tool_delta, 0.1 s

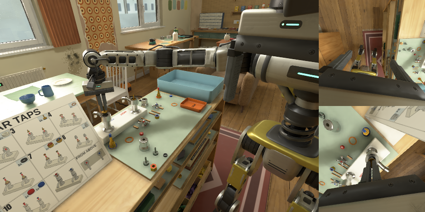R -252 349 609, 0 100 0, -95 0 -33, 4. L 152 123 202, 0 100 0, -63 0 78, 110. Base. Camera 513, -2 50 87, 100 4 0

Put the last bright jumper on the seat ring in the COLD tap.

R500500505500500500496 L500500500 B500500500
